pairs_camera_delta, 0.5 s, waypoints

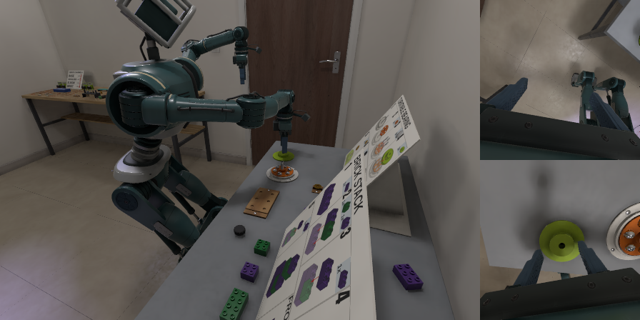R 186 -57 1058, 6 89 45, -7 46 -89, 62. L 16 -409 1264, 6 89 46, -7 46 -89, 110. Base. Camera 490, -6 -89 -46

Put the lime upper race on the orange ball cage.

R: position x=+1 y=+26 z=+9 rotation rx=-0.1 ry=-0.3 rz=+0.1 | L: position x=+0 y=+0 z=-1 rotation rx=+0.1 ry=+0.0 rz=+0.0 | base forward=+0 left=+0 turn_left=+0.0
